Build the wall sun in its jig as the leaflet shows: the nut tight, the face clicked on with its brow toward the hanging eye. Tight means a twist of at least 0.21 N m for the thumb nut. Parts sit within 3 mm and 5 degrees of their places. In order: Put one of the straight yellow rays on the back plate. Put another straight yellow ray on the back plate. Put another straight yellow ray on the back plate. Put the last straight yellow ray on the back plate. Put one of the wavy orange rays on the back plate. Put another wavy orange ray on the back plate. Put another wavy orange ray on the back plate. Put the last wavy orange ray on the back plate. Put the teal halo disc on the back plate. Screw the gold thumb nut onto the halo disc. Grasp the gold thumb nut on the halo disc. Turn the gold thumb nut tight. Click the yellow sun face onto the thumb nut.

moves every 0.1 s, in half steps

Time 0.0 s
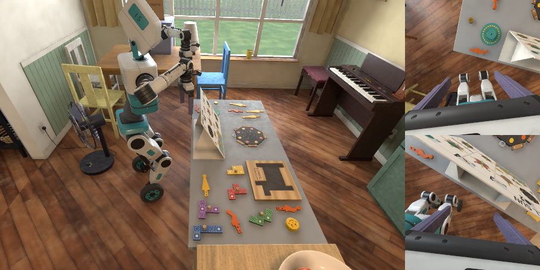C539 R483676533500600500541500409128e441621472 L478663626500600500541500409128e434607686

hold
R500496500 L500496500
R500482500e500482500 L500482500e500482500
R500466500e500464500 L500466500e500464500
R500454500e500456500 L500454500e500456500
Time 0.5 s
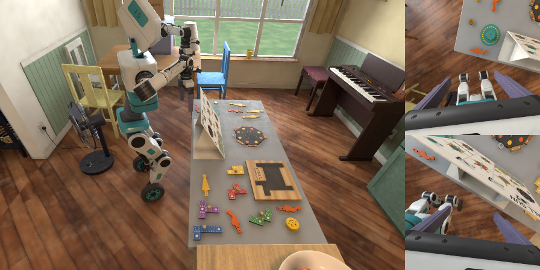C539 R483670533500600500541500409128e441617472 L478657626500600500541500409128e434602686

R500448500e500456502 L500448500e500456498
R500454500e500458500 L500454500e500458498
R500460500e500460500 L500460500e500460500
R500462500e500460500 L500462500e500460500
R500462500e500460500 L500462500e500460500
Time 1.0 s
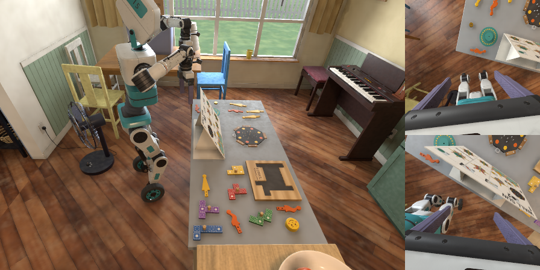C539 R483658533500600500541500409128e441605472 L478645626500600500541500409128e434591686

R500470500e500464498 L500470500e500464502
R500486500e500478498 L500486500e503478503
hold
hold
hold
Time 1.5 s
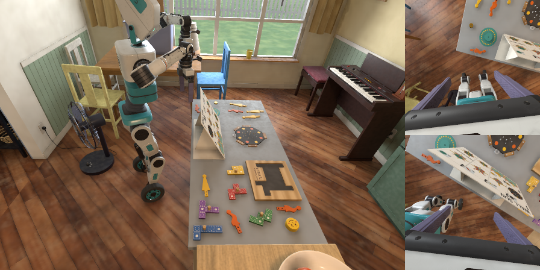C539 R484655533500600500541500409128e441600472 L478642626500600500541500409128e435586687

hold
hold
B500500497
B500500491
B500500484
B500500476
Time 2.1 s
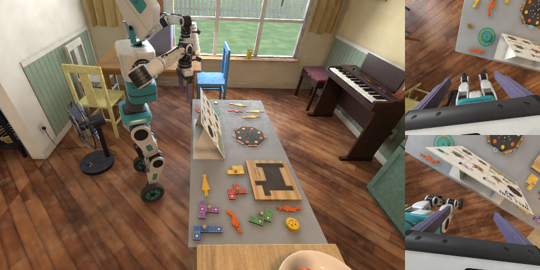C539 R482655530500600500538500408128e438600470 L479642624500600500538500408128e437586685

L500500498 B500500469
B501500462
R500500498 B501500455
B500500449
B500500444
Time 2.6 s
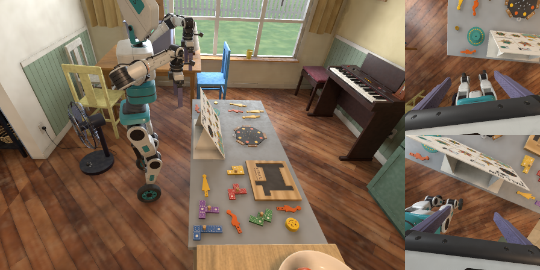C539 R471655517500600500523500403128e418600464 L483642610500600500523500403128e451586677

B500500439
B501500434
L501500498 B501500430
B501500427
R498500499 B500500424
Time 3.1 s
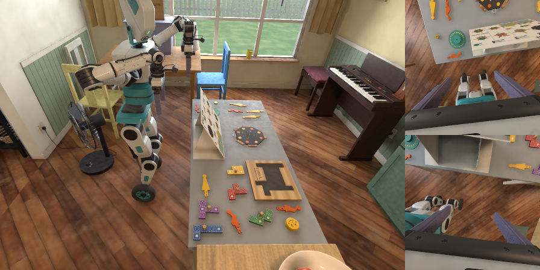C539 R449655499500600500497500400128e384600462 L485642585500600500497500400128e471586658

B500500421
B501500420
B501500419
B501500419
B500500420
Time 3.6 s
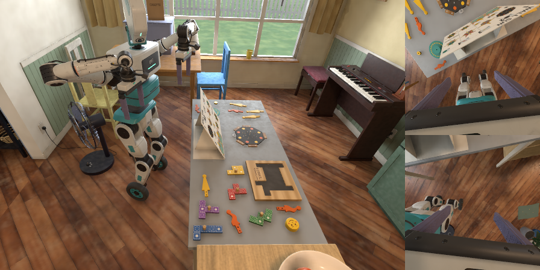C539 R417655486500600500466500406128e344600471 L478642557500600500466500406128e488586630

B500500421
B501500422
B501500425
B501500429
B500500433
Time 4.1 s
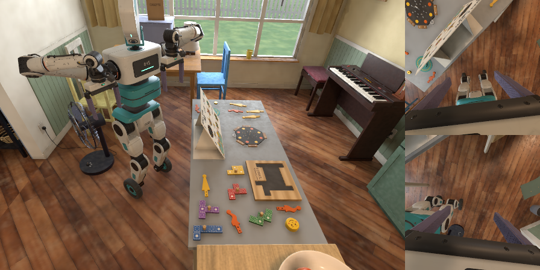C539 R385655483500600500440500420128e311600490 L464642533500600500440500420128e495586600

B500500437
B500500441
B501500447
R502500500 B501500453
L502500501 B500500459
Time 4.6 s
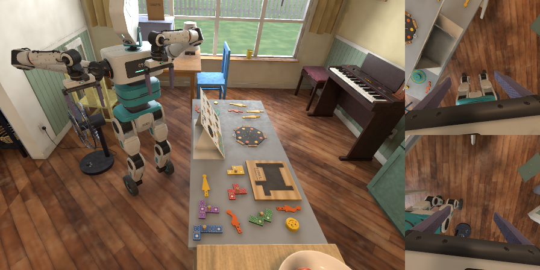C539 R361655487500600500424500435128e290600510 L449642519500600500424500435128e494586577

B500500466
B500500473
B500500480
R502500500 B500500488
B501500495
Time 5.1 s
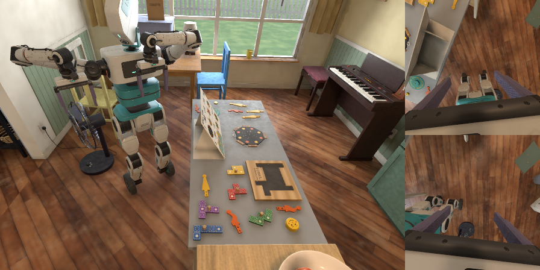C539 R351655490500600500418500442128e283600520 L442642514500600500418500442128e493586568

B506500497
B516500495
B528499491
B539499487
B548499484
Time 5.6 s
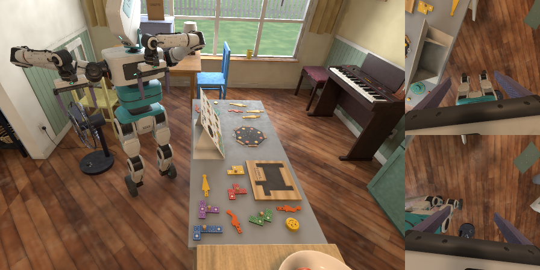C539 R355655482500600500417500445128e288600513 L446642503500600500417500445128e498586556

B555499481
B560499479
B563499479
B563499479
B560499479
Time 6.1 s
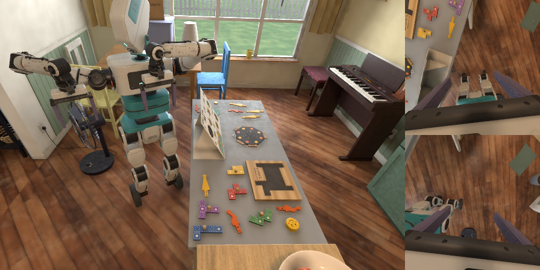C539 R365655457500600500413500451128e300600494 L457642471500600500413500451128e513586519

B556499481
B549499484
B540499486
B530500489
L499498504 B519500494
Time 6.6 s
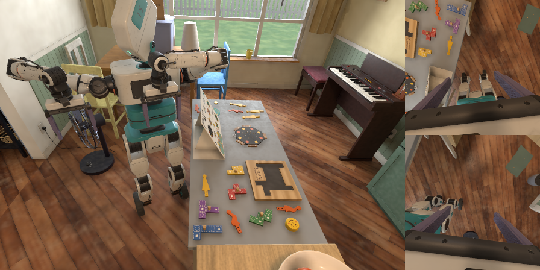C539 R370655437500600500410500457128e308600478 L464642445500600500410500457128e523586491

hold
hold
hold
hold
hold
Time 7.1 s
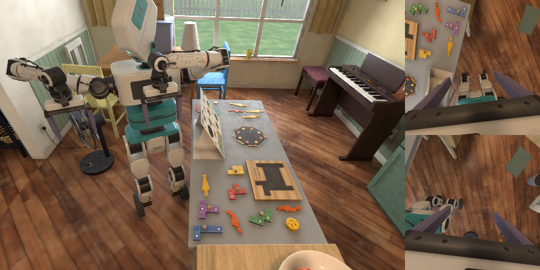C539 R371655437500600500410500457128e309600477 L464642444500600500410500457128e523586489

hold
hold
L507500496500516500460
L517500492500534500460
L530500487500558500460
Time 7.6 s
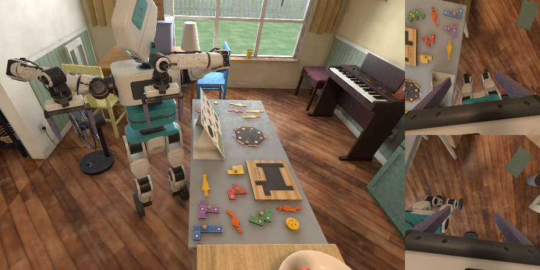C539 R371655436500600500410500457128e309600477 L466642443500600500405500469128e524587489

L541500482500580500500
L546502477500590500500e520526497
L546506477500592500460e518524498
L546522478500592498460e522534497
L544542479500594498460e526542496
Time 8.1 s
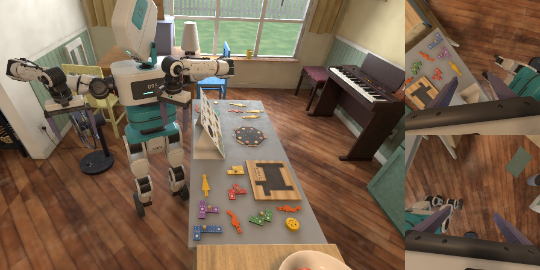C539 R371655436500600500410500457128e309600477 L478644437500600500414500550088e531596488

L546570478500594500460e530554497
L546592477500594500460e533562500
L546604477498594499469e531568501
L546608478498594499500e530566505
L546610478500594500500e524564506
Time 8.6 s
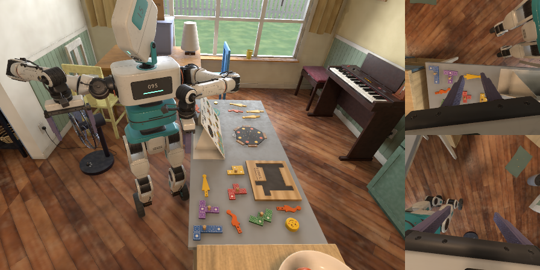C539 R371655436500600500410500457128e309600477 L491669431500600500487500599048e539613487

L546610477500594500500e521560509
L546610477498594500500e516558508
L546610478498594500500e512556505
L546610478498594500500e505552503
L546608477498594500500
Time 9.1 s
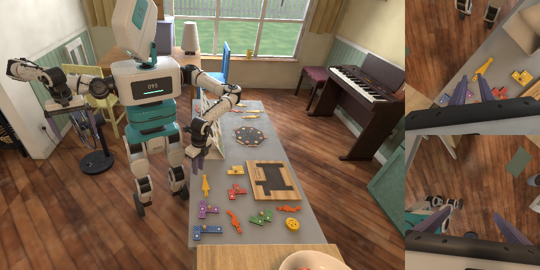C539 R371655436500600500410500457128e309600477 L504700425500600501570500571030e542629489

L544600477498592499500
L540588480498586499500
L531564484498568500500
L522538488498544500500
L511516493498522500500
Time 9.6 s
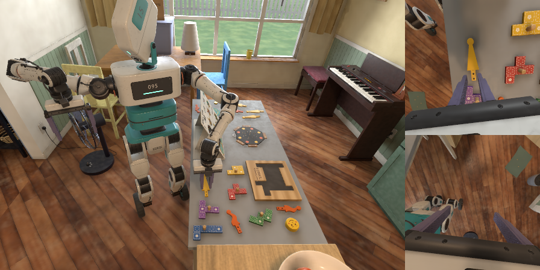C539 R371655436500600500410500457128e309600477 L514721420500600501600500510030e541640488

hold
hold
hold
hold
L500508500
L500518500
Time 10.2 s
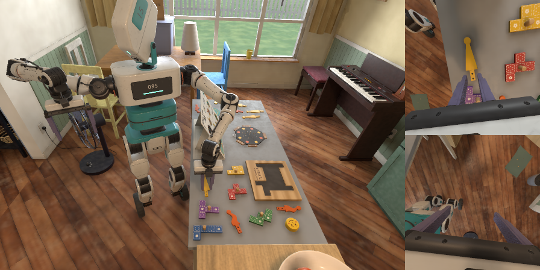C539 R371655436500600500410500457128e309600477 L514723420500600500600500507030e541640489

L498534500
L500544500e491514496
L500538500
L500524500
L500512500
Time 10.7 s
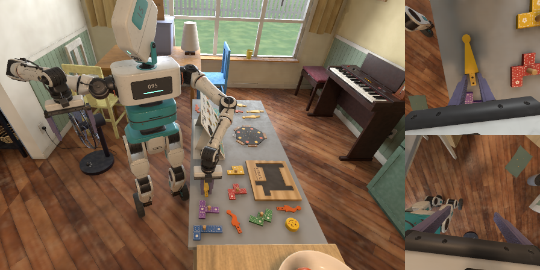C539 R371655436500600500410500457128e309600477 L514732420500600500600500507030e539644488

hold
hold
L500500500500498498471
hold
L498500500500500500500
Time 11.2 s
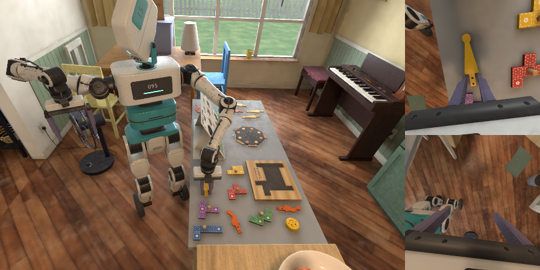C539 R371655436500600500410500457128e309600477 L514732420501600500600499508030e538644488

hold
hold
hold
L500496500
L502484501
L505466505500496500500
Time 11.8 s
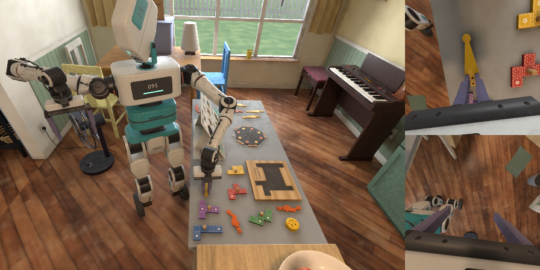C539 R371655436500600500410500457128e309600477 L514731420500600500600500507016e539644488

L515444521500480500500
L531432542500460502500
L550450568500438502500
L565474589502420501500e565480583
L573490597502412501500e563484598
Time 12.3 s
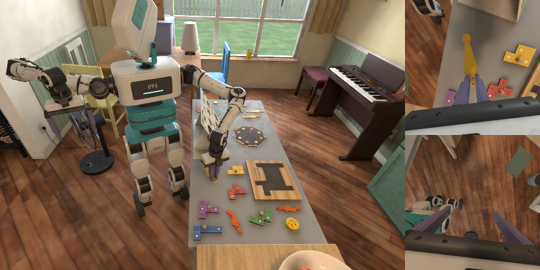C539 R371655436500600500410500457128e309600477 L525718434500600499586500551016e553637503

L574498601502408500500
L575502603502408500500
L574500601502408501500
L574500601502408501500
L574502601502408500500
